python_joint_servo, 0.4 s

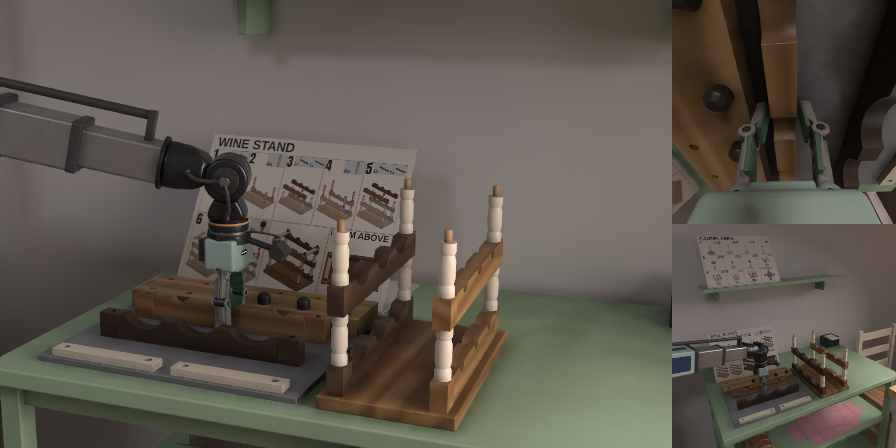R joints -19 78 105 104 0 -78 21, 668 219 830, 0 0 -100, -2 -100 0, 37. Torso joints 707. Camera 1332 -1122 1336, -33 92 -23, 94 34 1
arm.servo_j([-0.339, 1.362, 0.105, 0.104, 0.001, -1.359, 0.363])
arm.gripper.move(0.037)
torso.move(0.707)

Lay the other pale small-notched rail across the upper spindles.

arm.gripper.move(0.000)
